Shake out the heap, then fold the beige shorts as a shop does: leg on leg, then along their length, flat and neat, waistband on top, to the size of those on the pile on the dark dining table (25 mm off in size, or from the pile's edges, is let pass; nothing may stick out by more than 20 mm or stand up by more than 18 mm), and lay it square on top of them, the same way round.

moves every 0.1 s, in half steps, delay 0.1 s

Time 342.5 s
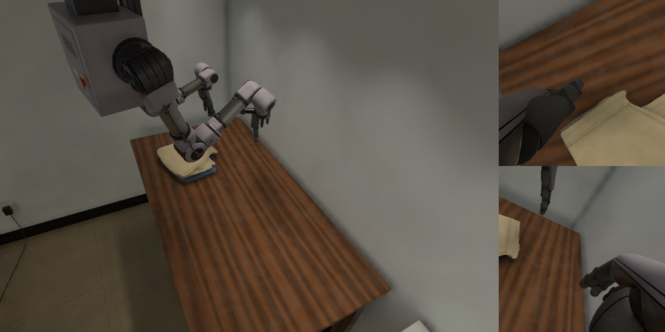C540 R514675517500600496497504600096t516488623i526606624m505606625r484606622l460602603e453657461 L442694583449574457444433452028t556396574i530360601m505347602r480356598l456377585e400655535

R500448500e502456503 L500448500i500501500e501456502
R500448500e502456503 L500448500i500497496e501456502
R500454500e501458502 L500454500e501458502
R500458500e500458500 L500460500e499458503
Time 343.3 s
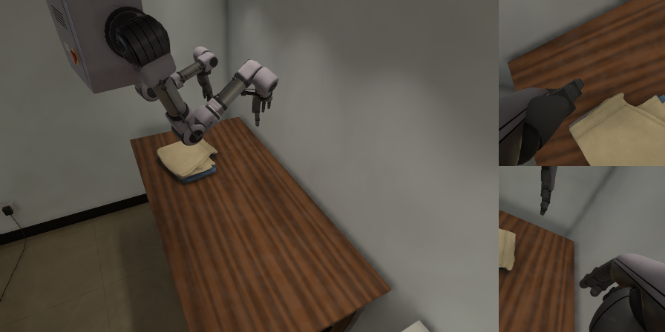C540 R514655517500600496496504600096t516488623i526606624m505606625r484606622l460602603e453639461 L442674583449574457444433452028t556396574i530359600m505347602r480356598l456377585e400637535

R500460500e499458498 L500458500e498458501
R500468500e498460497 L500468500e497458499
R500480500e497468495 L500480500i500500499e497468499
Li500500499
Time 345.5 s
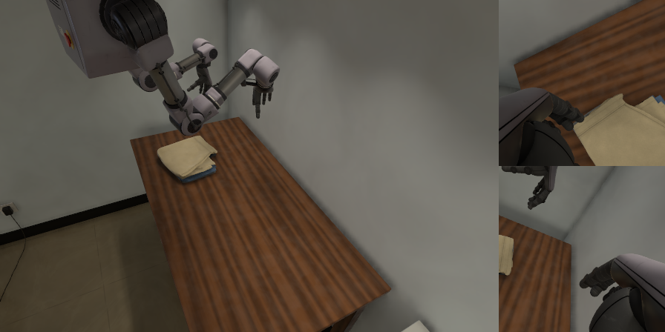C540 R514647517500600496497504600096t516488623i526606624m505606625r484606622l460602603e453628461 L442666583449574457444433452096t515513623i526395624m505394626r484393622l460398603e400626535

hold
hold
hold
hold
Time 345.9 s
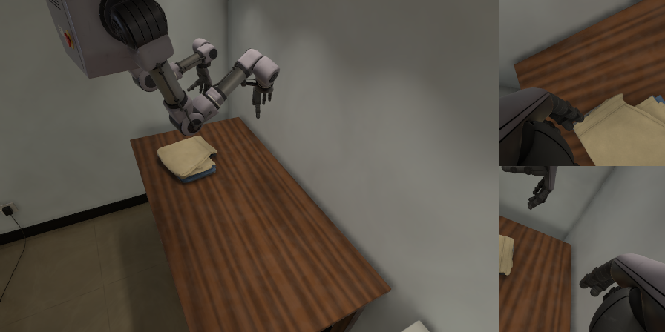C540 R514647517500600496497504600096t516488623i526606624m505606625r484606622l460602603e453628461 L442666583449574457444433452096t515513623i526395624m505394626r484393622l460398603e400626535

hold
hold
hold
hold
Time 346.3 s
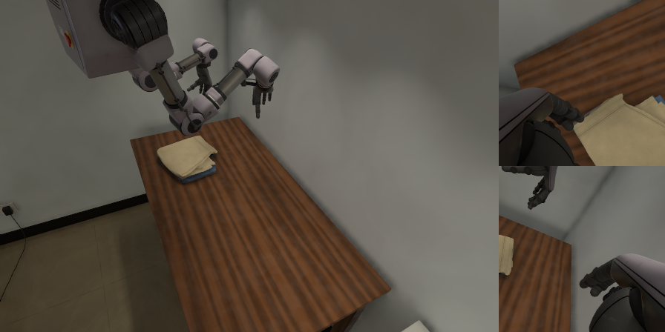C540 R514647517500600496497504600096t516488623i526606624m505606625r484606622l460602603e453628461 L442666583449574457444433452096t515513623i526395624m505394626r484393622l460398603e400626535

done
